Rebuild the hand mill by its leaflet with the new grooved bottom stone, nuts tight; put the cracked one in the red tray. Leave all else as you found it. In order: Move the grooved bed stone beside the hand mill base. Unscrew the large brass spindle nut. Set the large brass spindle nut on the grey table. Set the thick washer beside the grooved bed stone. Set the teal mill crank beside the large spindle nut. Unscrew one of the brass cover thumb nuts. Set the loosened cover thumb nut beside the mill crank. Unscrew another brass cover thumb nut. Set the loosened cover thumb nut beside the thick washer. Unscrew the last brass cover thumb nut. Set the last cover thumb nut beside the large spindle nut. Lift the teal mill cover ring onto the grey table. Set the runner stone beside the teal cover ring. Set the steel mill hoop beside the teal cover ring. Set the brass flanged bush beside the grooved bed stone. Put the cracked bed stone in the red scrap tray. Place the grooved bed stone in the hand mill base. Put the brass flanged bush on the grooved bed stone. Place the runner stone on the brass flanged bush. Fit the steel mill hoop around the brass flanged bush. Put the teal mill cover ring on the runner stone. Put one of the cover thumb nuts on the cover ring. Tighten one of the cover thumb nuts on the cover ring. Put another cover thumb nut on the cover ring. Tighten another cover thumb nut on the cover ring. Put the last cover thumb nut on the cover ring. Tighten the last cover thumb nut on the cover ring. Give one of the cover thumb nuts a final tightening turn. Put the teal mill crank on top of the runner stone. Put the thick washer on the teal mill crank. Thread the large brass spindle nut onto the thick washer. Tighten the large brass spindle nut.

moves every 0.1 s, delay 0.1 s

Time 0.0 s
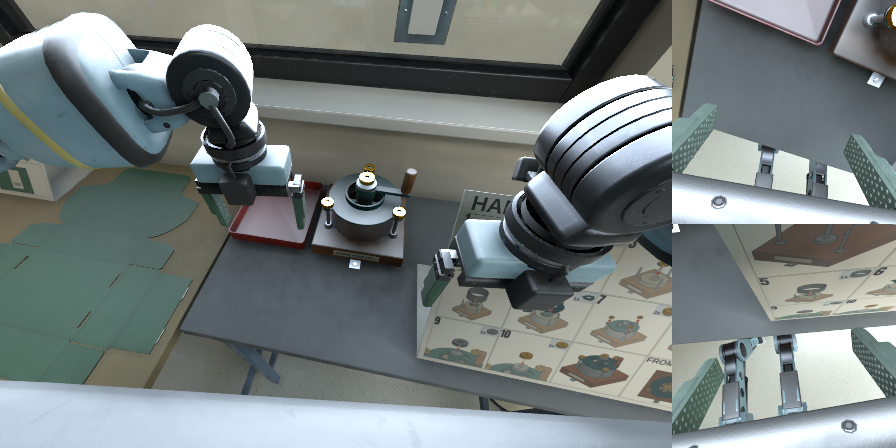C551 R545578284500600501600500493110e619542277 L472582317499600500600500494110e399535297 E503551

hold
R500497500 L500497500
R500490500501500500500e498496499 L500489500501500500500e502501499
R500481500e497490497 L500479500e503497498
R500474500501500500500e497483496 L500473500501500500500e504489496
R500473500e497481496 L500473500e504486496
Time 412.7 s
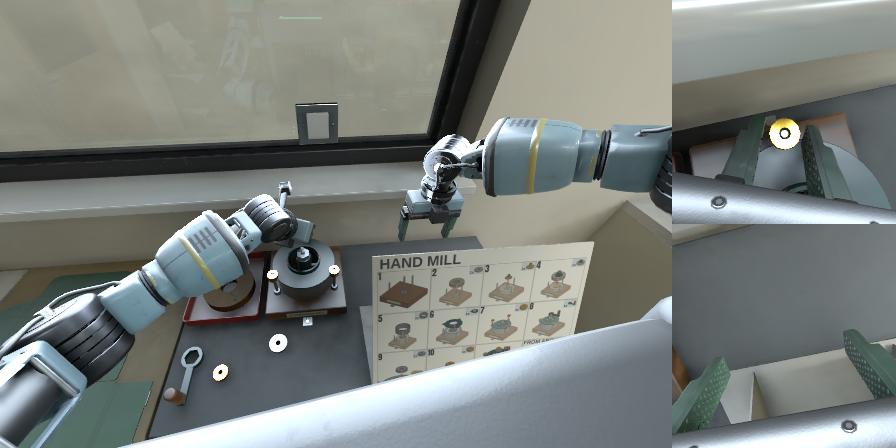C545 R555619362500600500600500508098e607538311 L479631373521579557593500464032e417586284 E488545

L500500500500497500500
L499500500499482500500
L500501500499465500500
L500501500500454500500
L500500500500452500500
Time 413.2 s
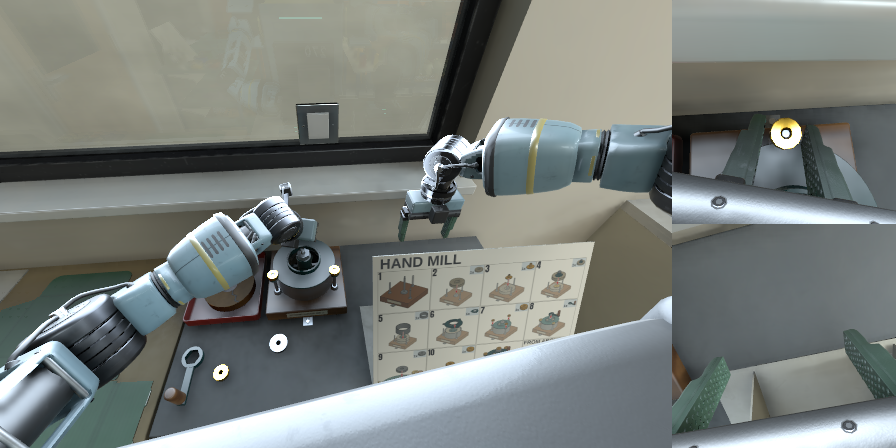C545 R555619361500600500600500508098e607538311 L479631373502580560600500497032e428588285 E488545

L500499499500458500500
L499499498501469501484e538490507
L499499498501483501500
hold
L500500500
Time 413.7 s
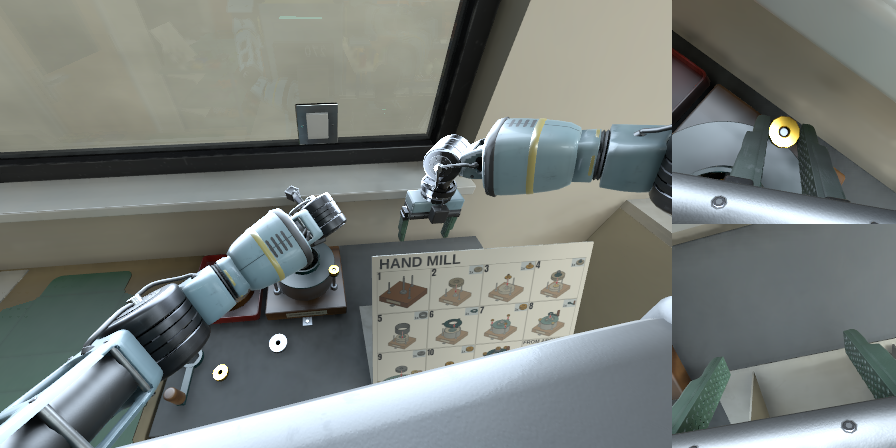C545 R555619362500600500600500508098e607538311 L478631373469580552586500551023e444586288 E488545

L500500500500503500500
L500500501500518500500
L500500501500535500490
L501500501500546500500
L501500501500548500500e451498493
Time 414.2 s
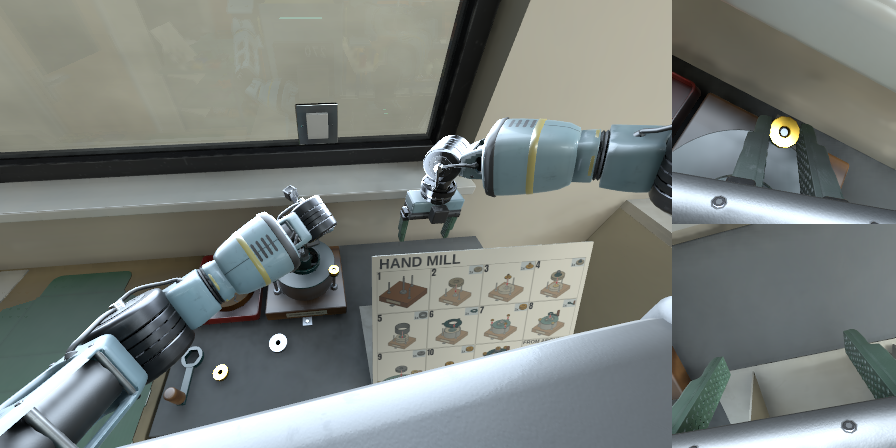C545 R555619362500600500600500508098e607538311 L479631373489580559598500518023e429589285 E488545

L501500501500540500500
L500500501500529500510
L500500501500517500509
hold
hold
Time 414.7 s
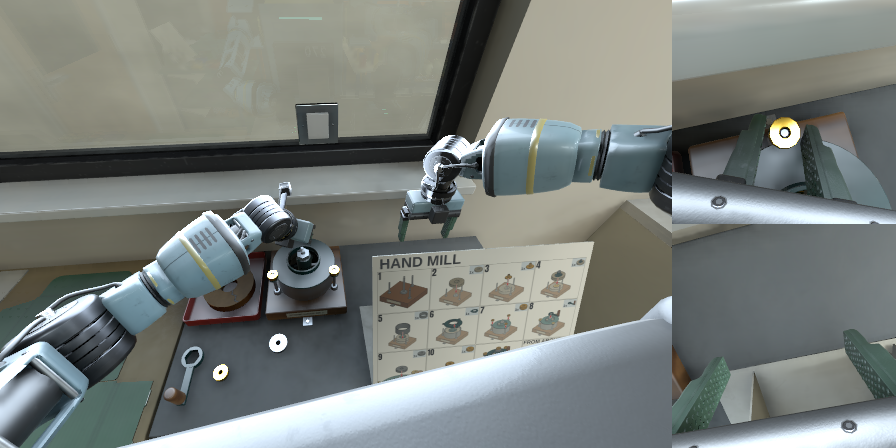C545 R555619361500600500600500508098e607538311 L479631373522580556593500464032e417586284 E488545

L500499500500497500500
L500500500500482500500
L500501500500465500500
L500501500500454500500e540504507
L500499499500451500500
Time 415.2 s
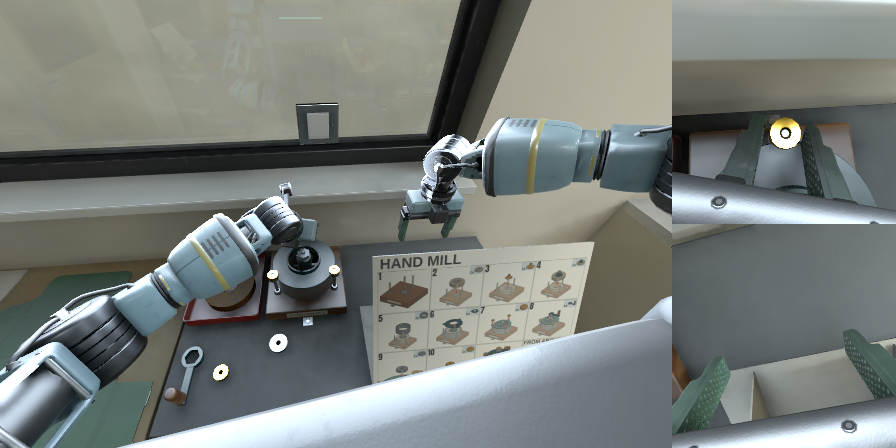C545 R555619361500600500600500508098e607538311 L479631373502580560600500497032e428588285 E488545

L500499499500459500500
L500499499500469501500
L499499499500482501500
L500499499
hold
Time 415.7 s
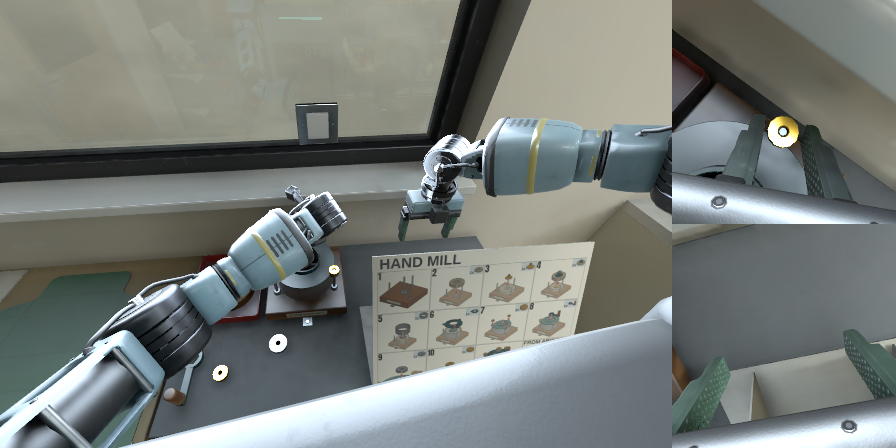C545 R555619361500600500600500508098e607538311 L479631373469580551586500551032e444586288 E488545

hold
L500500500501500500484
L500500501501503500500
L500501501500518500500
L500501502500535500500e455507494
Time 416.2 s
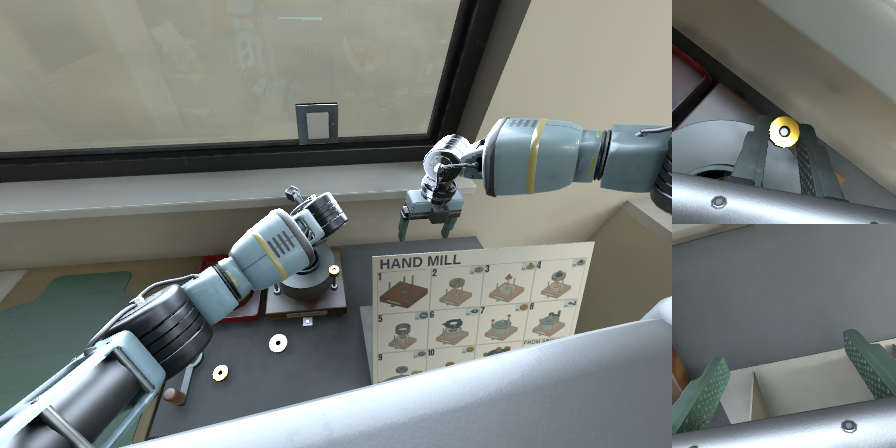C545 R555619361500600500600500508098e607538311 L478631373471580553588500547023e440587287 E488545

L500501502500546500500
L501501501500549500500
L500501501500542500490
L500500501501530500510e476492498
L500500501501516500509
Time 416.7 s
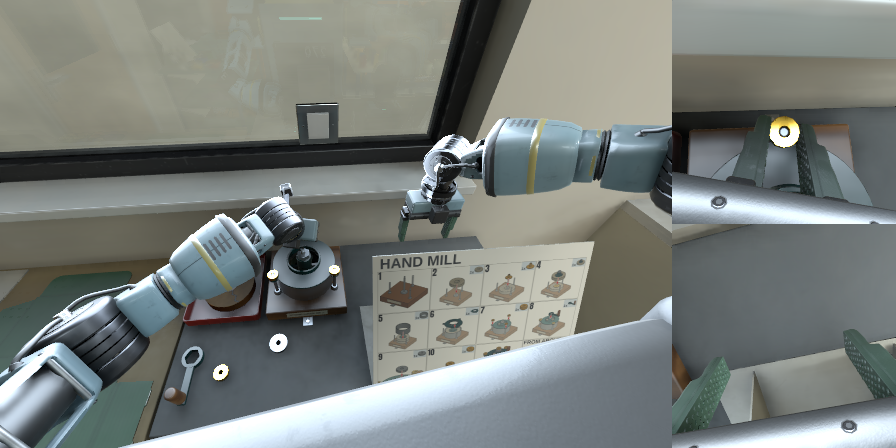C545 R555619361500600500600500508098e607538311 L479631373517580558596500473023e418587284 E488545

hold
L500501500500501500500
L500500500500497500500
L500500500500482500500
L500500500499465500500
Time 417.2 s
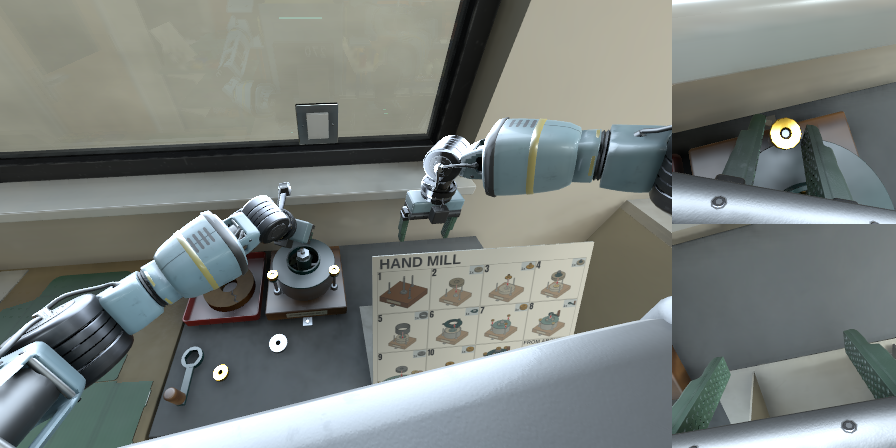C545 R555619361500600500600500508098e607538311 L479631373519580558595500469032e419587284 E488545

L500500500499455500500
L500500500500452500500
L500500499501458501500
L499500498500468501484e539490507
L499499499500483501500
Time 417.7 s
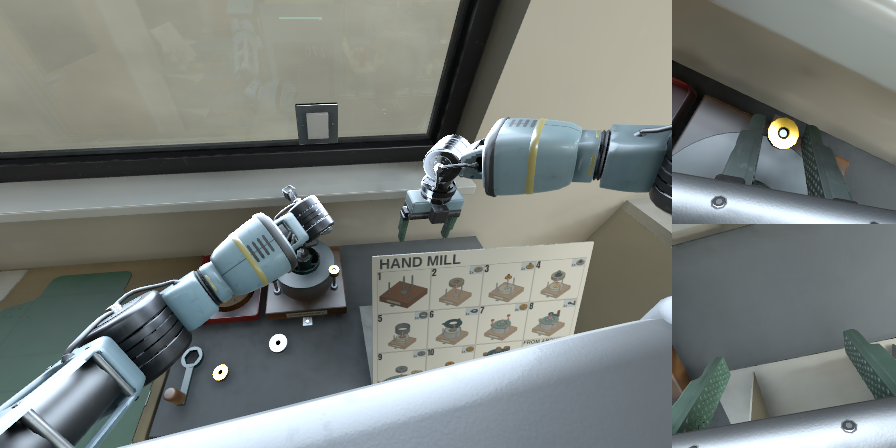C545 R555619361500600500600500508098e607538311 L479631373475580555591500542029e442586287 E488545

hold
L500499500500499500500
L500499500500503500500
L500499501500518500490
L500499501500535500500
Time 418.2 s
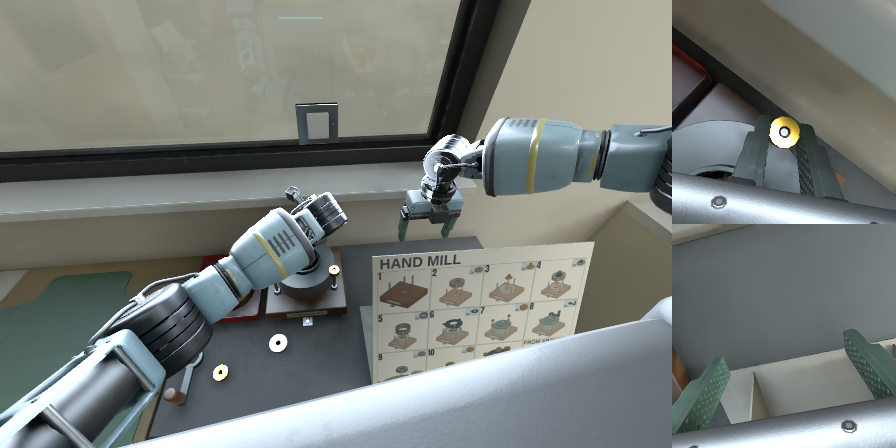C545 R555619361500600500600500508098e607538311 L478631373472580553588500547023e440587287 E488545

L501499501500546500500e447505492
L501499501501548500500
L501499501501541500500
L500499501501530500510
L500499501501517500509
